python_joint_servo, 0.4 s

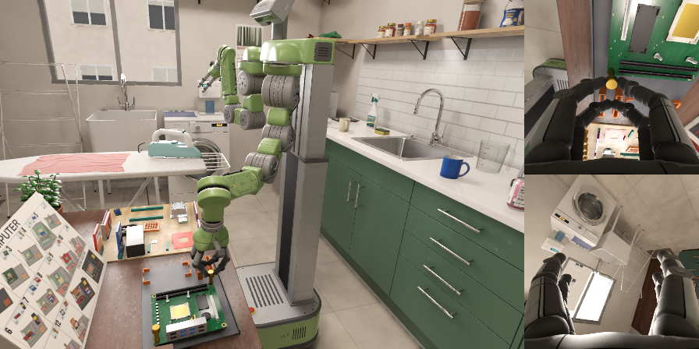R joints 72 -2 80 92 108 162 -12, 221 -631 1254, 24 -75 -62, 74 56 -39, 126, tips 18 -74 147, 18 74 147, -18 74 147, -18 -74 147. L joints 51 1 52 48 60 -137 -169, 385 517 822, 4 -17 -98, 99 15 2, 12, tips 19 14 147, 18 -15 147, -18 -6 144, -18 7 143. Torso joints 699. Base. Camera 474 1273 1381, -28 -90 -34, -96 28 4
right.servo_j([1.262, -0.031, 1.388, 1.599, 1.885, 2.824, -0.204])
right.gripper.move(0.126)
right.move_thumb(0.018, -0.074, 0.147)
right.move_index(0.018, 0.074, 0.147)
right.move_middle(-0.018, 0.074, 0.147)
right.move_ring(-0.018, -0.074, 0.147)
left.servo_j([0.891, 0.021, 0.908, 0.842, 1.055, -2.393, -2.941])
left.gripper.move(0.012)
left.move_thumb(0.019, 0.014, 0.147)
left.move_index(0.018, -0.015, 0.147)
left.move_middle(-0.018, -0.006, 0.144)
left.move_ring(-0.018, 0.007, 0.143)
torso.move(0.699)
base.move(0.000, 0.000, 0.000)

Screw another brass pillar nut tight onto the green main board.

left.servo_j([0.897, -0.064, 0.984, 0.855, 0.981, -2.249, -2.527])
left.gripper.move(0.017)
left.move_thumb(0.019, 0.016, 0.147)
left.move_index(0.018, -0.018, 0.147)
left.move_middle(-0.018, -0.008, 0.144)
left.move_ring(-0.018, 0.010, 0.144)
